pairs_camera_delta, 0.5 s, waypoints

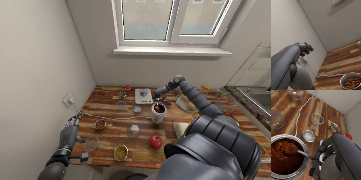R 175 89 714, -3 82 58, -97 -17 18, 0, tips 18 35 106, 19 53 108, 7 44 64, -10 43 57, -22 41 52. L -303 220 520, -2 14 99, 24 96 -13, 96, tips 15 23 117, 21 -117 117, 4 -117 118, -13 -118 115, -27 -112 97. Base. Head -37 41. Camera 681, 0 -75 -66

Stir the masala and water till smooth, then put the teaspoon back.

R: position x=+2 y=-7 z=+2 rotation rx=-8.3 ry=-1.5 rz=+1.7 thumb thumb_x=+0 thumb_y=+4 thumb_z=-2 index index_x=+1 index_y=-4 index_z=-3 middle middle_x=+0 middle_y=+0 middle_z=-1 ring ring_x=+0 ring_y=+0 ring_z=-1 little little_x=+1 little_y=+1 little_z=+0 | L: position x=+0 y=+0 z=+0 thumb thumb_x=-1 thumb_y=+0 thumb_z=+0 index index_x=+0 index_y=-1 index_z=-1 middle middle_x=+0 middle_y=+0 middle_z=+0 little little_x=-1 little_y=-2 little_z=-2 | base forward=+0 left=+0 turn_left=+0.0
